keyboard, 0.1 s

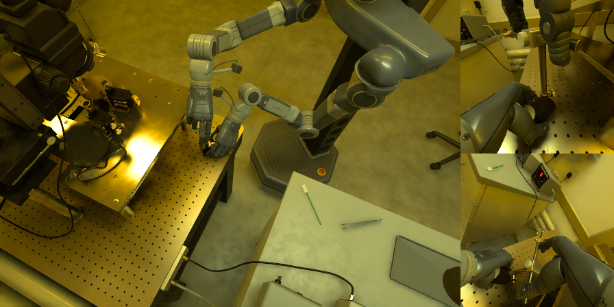R -74 709 465, -17 98 -5, 11 -4 -99, 94, tips 25 -8 124, 22 102 125, 6 100 125, -10 40 66, -22 39 59. L -58 862 482, -53 84 -1, 12 8 99, 49, tips 18 -17 125, 19 -85 125, 3 -77 125, -12 -76 121, -27 -76 110. Camera 1665, 2 89 46, 100 -2 0

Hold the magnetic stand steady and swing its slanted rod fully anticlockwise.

R> s1 e3 x15 L> q1 x15
